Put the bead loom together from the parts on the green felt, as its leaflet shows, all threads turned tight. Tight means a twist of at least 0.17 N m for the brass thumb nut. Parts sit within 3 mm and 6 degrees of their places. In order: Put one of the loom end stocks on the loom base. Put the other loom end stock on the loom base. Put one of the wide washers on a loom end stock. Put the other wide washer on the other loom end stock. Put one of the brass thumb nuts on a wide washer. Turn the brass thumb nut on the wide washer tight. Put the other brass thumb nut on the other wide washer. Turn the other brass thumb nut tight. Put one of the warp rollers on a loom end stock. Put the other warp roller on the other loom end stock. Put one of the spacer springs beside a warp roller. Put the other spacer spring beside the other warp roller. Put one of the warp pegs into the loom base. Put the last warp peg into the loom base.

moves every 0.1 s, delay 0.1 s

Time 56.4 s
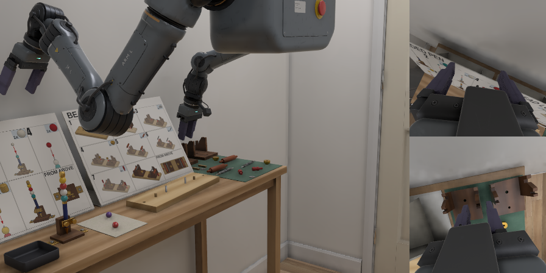C512 R478593705477596518561500579036e560497673 L372532575449585513538509592094e446537510

R499508501
R498516501500500501500
R496519501
R496518502
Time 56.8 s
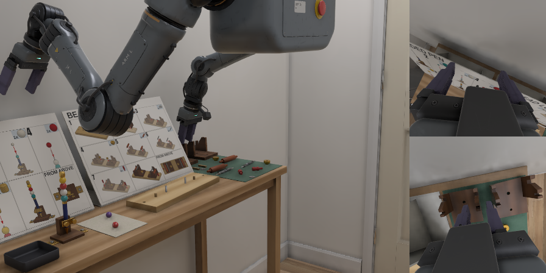C512 R477598706476595518561500579036e557500672 L372532574449585513538509592094e446537510

R496516503
R496514503
R498508502
hold
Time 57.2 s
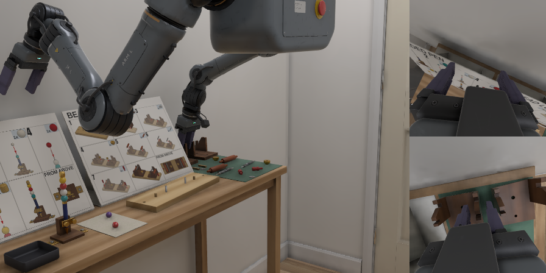C512 R476604707476595518561500579036e554502670 L372532574449585513538509592094e446537510

hold
R500500500500500500464
hold
R500500500
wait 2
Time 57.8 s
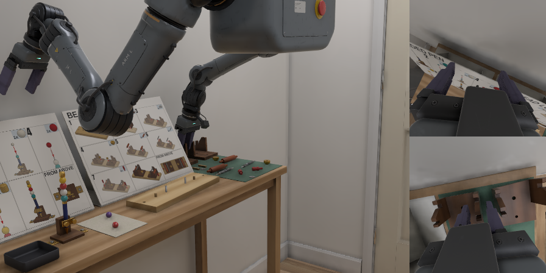C512 R476604707476595518561500579036e554503670 L372532574449585513538509592094e446537510

hold
hold
hold
hold
hold
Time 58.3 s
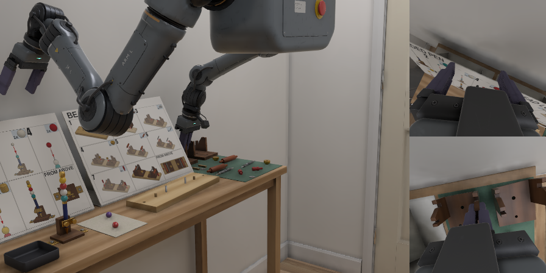C512 R476604707476595518561500579010e554503670 L372532574449585513538509592094e446537510

R502487499
R506474496499500500500e515485509
R516468490498500500500e526480512
R528469482498500499500
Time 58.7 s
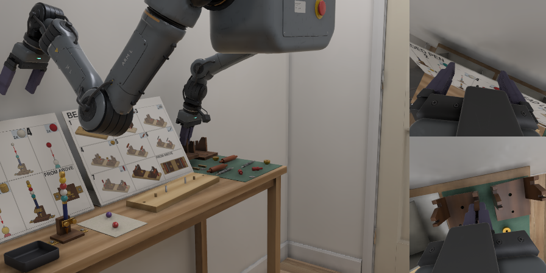C512 R478597706476595518561501579010e557500672 L372532575449585513538509592094e446537510

R537473476497500499500
R539477474496499499500
R539479472496499499500
R536480470497497499500
